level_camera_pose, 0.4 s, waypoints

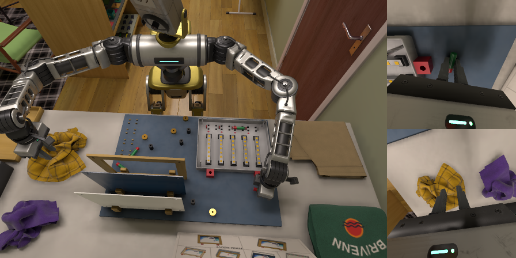R -517 735 346, 1 100 0, -6 0 -100, 24. L 264 900 258, 0 100 0, -29 0 -96, 13. Base. Camera 1726, 0 86 52, 100 0 0
R371684336501600500494500400024 L566725315500600500471500404013 B500500500

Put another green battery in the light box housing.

L566716319500600500473500404000
